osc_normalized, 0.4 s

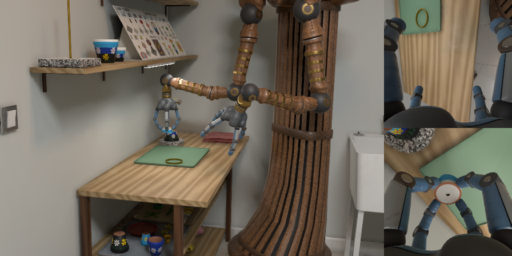R 499 -497 943, 0 1 -100, 41 91 1, 55, tips 0 -37 178, 37 -1 178, 0 37 178, -38 0 178. L 476 145 1012, 14 -60 -79, -99 -5 -13, 195, tips 0 110 179, 110 0 179, 0 -110 179, -110 0 179. Base. Camera 1568 2061 1459, -43 -88 -18, -90 43 1

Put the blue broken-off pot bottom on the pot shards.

[-0.349, -0.560, 0.158, 0.002, -0.003, 0.332, 0.59, 0.000, 0.000, 0.000, 0.000, 0.000, 0.000, 0.000, 0.000, 0.000, 0.000, 0.000, 0.000, 0.001, -0.002, 0.000, 0.000, 0.000, 0.000, -1.00, 0.000, 0.000, 0.000, 0.000, 0.000, 0.000, 0.000, 0.000, 0.000, 0.000, 0.000, 0.000, 0.000, 0.000, 0.000]
